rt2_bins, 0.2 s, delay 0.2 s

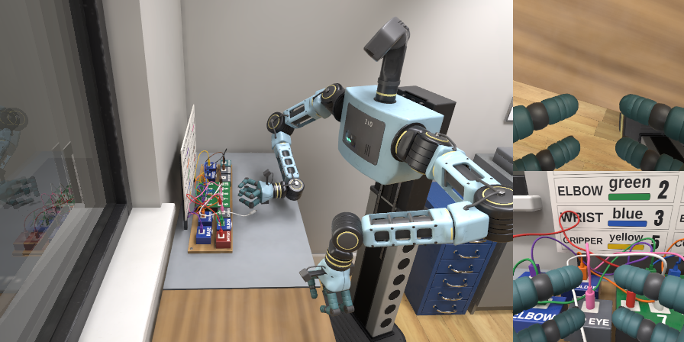R 468 -199 114, 98 -19 -1, -19 -98 0, 20, tips 19 -18 109, 19 18 109, -19 18 109, -19 -18 109. L 435 380 135, 12 0 -99, 0 -100 0, 27, tips 19 22 109, 19 -21 109, -19 -22 109, -19 21 109. Base. Camera 839 910 854, -33 -81 -48, -93 35 4

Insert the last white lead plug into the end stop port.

0 128 128 128 128 128 128 208 128 128 128 128 128 128 128 128 128 128 128 128 128 128 128 128 128 128 194 128 128 128 128 128 128 128 128 128 128 128 128 128 128 128
